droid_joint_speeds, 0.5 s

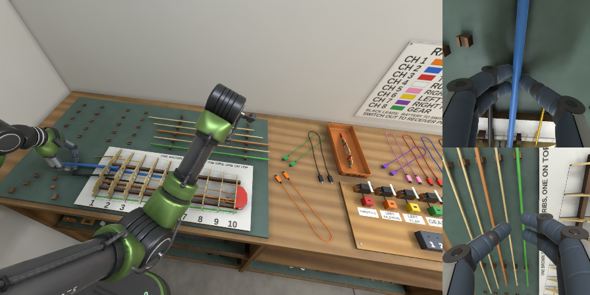R joints 16 27 99 20 -82 158, 663 -343 144, 13 3 -99, -97 -19 -13, 11, tips 0 -15 145, 12 13 146, -12 14 147. L joints -12 -11 130 -10 -80 -156, 432 150 37, 2 -11 -99, 98 19 0, 6, tips 0 11 146, 12 -12 147, -12 -11 147. Torso joints 619. Base. Camera 224 -458 650, 59 17 -79, 33 -94 4

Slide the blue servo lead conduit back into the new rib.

[0.00, 0.00, 0.00, 0.00, 0.00, 0.00, 0.91, 0.000, 0.000, 0.000, 0.000, 0.000, 0.000, 0.000, 0.000, 0.000, -0.12, 0.09, 0.01, -0.18, -0.18, -0.04, 1.00, 0.000, 0.000, 0.000, 0.000, 0.000, 0.000, 0.000, 0.000, 0.000, 0.000, 0.000, 0.000, 0.000]
